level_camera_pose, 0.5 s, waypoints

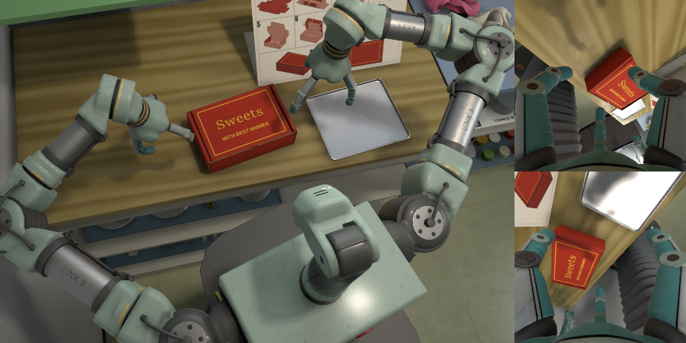R 178 930 620, -9 100 -1, 23 1 -97, 140, tips 0 -78 147, 67 39 146, -68 39 147. L -167 959 517, 25 94 23, -25 -17 95, 90, tips 0 53 147, 46 -27 147, -45 -26 146. Base. Camera 1116, 4 91 40, 100 -4 0
R544732405491600499523501403140t500500500i500500500m500500500 L458740379525594523475483595090t500500500i500500500m500500500 B500500500

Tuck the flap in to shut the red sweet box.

done
